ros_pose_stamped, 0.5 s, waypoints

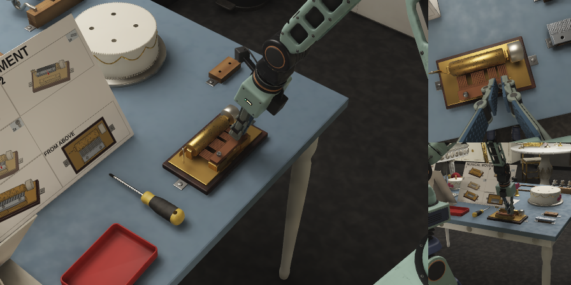R 586 -57 848, 32 7 -95, 20 -98 0, 10. Base. Camera -134 626 1859, 52 -44 -73, -64 -77 1
pose: {position: {x: 0.5863, y: -0.0575, z: 0.8481}, orientation: {x: -0.981, y: -0.100, z: -0.165, w: 0.016}}
gripper: {position: 0.0099}
base: {forward: 0.0000, left: 0.0000, turn_left: 0.000}

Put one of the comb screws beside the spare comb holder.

pose: {position: {x: 0.5860, y: -0.0579, z: 0.8631}, orientation: {x: -0.981, y: -0.100, z: -0.165, w: 0.016}}
gripper: {position: 0.0007}
base: {forward: 0.0008, left: 0.0008, turn_left: 0.000}
